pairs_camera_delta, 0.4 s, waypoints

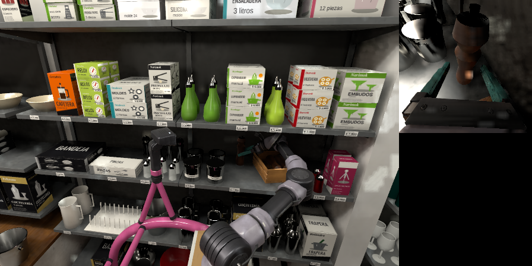R 281 125 1428, -70 33 63, 55 -31 78, 76. Camera 741, 0 -93 -38

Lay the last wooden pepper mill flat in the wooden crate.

position x=-15 y=+2 z=+12 rotation rx=+0.1 ry=+0.1 rz=+0.0 grip=-34
